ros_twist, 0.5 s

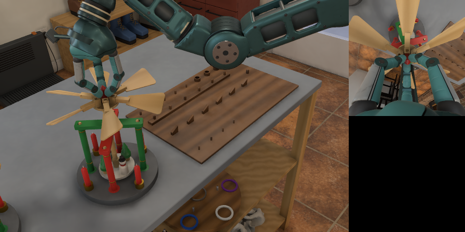R 371 498 266, 0 0 -100, 24 -97 0, 7, tips 0 -11 152, 11 7 152, -10 6 152. Base. Camera -298 685 690, 70 -38 -60, -51 -86 -5

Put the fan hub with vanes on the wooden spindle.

twist: {linear: {x: 0.001, y: 0.003, z: -0.005}, angular: {x: 0.00, y: 0.00, z: 0.00}}
gripper: {position: 0.019}
thumb: {thumb_x: 0.000, thumb_y: 0.000, thumb_z: 0.000}
index: {index_x: 0.000, index_y: 0.000, index_z: 0.000}
middle: {middle_x: 0.000, middle_y: 0.000, middle_z: 0.000}
cmd_vel: {linear: {x: 0.000, y: 0.000}, angular: {z: 0.000}}
